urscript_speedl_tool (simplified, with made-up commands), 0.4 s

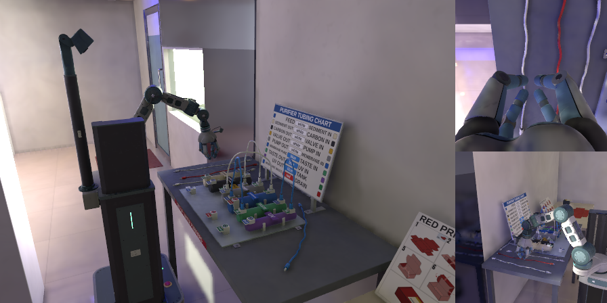R -112 649 1872, 15 99 6, -34 11 -93, 23, tips 0 -21 158, 21 0 158, 0 21 158, -21 0 158. Base. Camera 728, -1 32 95, 100 2 0

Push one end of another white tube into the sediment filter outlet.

speedl(in_tool([0.190, 0.049, -0.009, 0.55, 0.55, 0.00]), a=5)
rq_move(220)
set_thumb([0.000, 0.000, 0.000])
set_index([0.000, 0.000, 0.000])
set_middle([0.000, 0.000, 0.000])
set_ring([0.000, 0.000, 0.000])
set_base([0.000, 0.000, 0.000])
